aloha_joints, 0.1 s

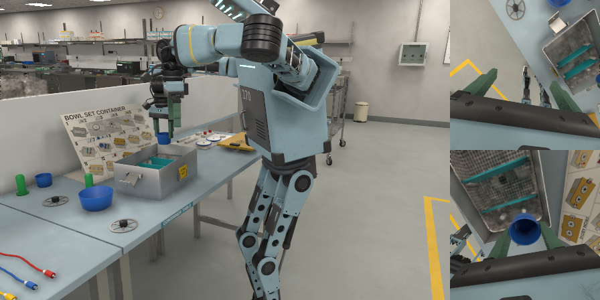R joints 107 31 -107 105 92 -76 24, 431 -128 172, 0 0 -100, 75 -66 0, 58. L joints 127 44 -111 107 108 -83 58, 433 218 303, 0 0 -100, 0 -100 0, 110. Torso joints 508. Base. Camera 577 1258 510, -28 -92 -28, -96 29 1
[2.221, 0.770, -1.940, 1.871, 1.886, -1.452, 1.020, 1.00, 1.862, 0.549, -1.870, 1.828, 1.608, -1.321, 0.413, 0.53, 0.508, 0.000, 0.000, 0.000]

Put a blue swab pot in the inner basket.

[2.221, 0.770, -1.940, 1.871, 1.886, -1.451, 1.020, 1.00, 1.844, 0.535, -1.870, 1.804, 1.595, -1.308, 0.349, 0.44, 0.508, 0.000, 0.000, 0.000]
